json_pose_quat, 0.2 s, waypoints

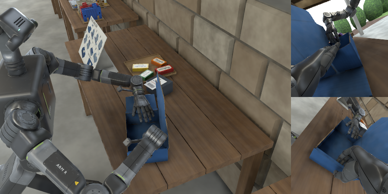R 443 -146 70, 0 0 -100, 7 100 0, 24, tips 15 28 124, 21 66 125, 4 66 126, -12 67 122, -27 69 109. L 447 114 17, -12 -52 -84, -10 85 -51, 29, tips 57 -103 75, 27 -140 101, 4 -153 102, -18 -145 97, -39 -124 84. Base. Camera 322 -920 973, 13 78 -61, 98 -20 -6
{"right": {"position": [0.443, -0.146, 0.070], "rotation": [0.002, -0.034, -0.999, 0.000], "gripper": 0.024, "thumb": [0.015, 0.028, 0.124], "index": [0.021, 0.066, 0.125], "middle": [0.004, 0.066, 0.126], "ring": [-0.012, 0.067, 0.122], "little": [-0.027, 0.069, 0.109]}, "left": {"position": [0.447, 0.114, 0.017], "rotation": [0.072, 0.031, -0.960, 0.270], "gripper": 0.029, "thumb": [0.057, -0.103, 0.075], "index": [0.027, -0.140, 0.101], "middle": [0.004, -0.153, 0.102], "ring": [-0.018, -0.145, 0.097], "little": [-0.039, -0.124, 0.084]}, "base": [0.000, 0.000, 0.000]}

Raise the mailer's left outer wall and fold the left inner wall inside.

{"right": {"position": [0.446, -0.145, 0.061], "rotation": [0.002, -0.029, -1.000, -0.001], "thumb": [0.015, 0.027, 0.124], "middle": [0.004, 0.067, 0.126], "ring": [-0.012, 0.066, 0.122]}, "left": {"position": [0.444, 0.114, 0.010], "rotation": [0.081, 0.034, -0.960, 0.265], "thumb": [0.058, -0.102, 0.076], "index": [0.027, -0.143, 0.097], "middle": [0.004, -0.154, 0.102], "little": [-0.041, -0.120, 0.088]}}
